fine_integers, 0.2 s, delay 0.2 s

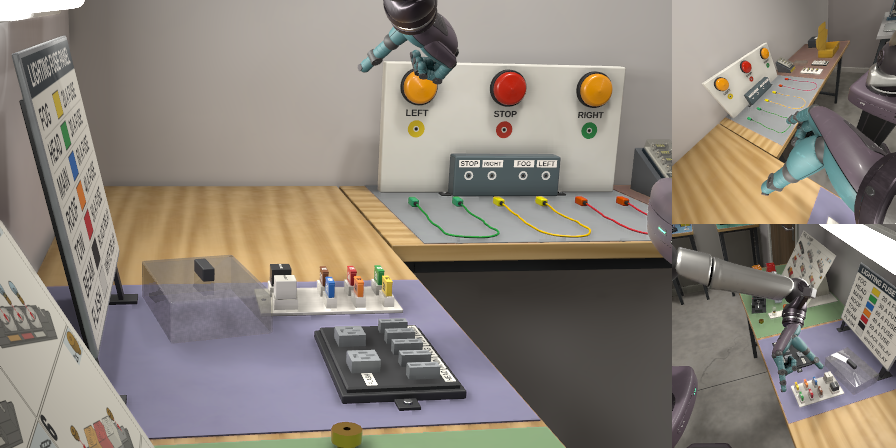R 511 -10 1147, 46 -61 -64, -82 -57 -5, 72, tips 15 -12 123, 16 105 124, 6 44 79, -10 40 71, -21 38 66. Camera 407 1306 1231, 14 -96 -23, -99 -15 3
51149,-972,114692,22581,-12146,10853,7159,1512,-1220,12301,1554,10501,12398,596,4376,7855,-978,3970,7122,-2132,3783,6602

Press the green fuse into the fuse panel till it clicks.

51141,-963,114393,22738,-11538,10862,5261,1517,212,12410,1548,9283,12501,583,4293,7515,-978,3970,6622,-2132,3883,6002
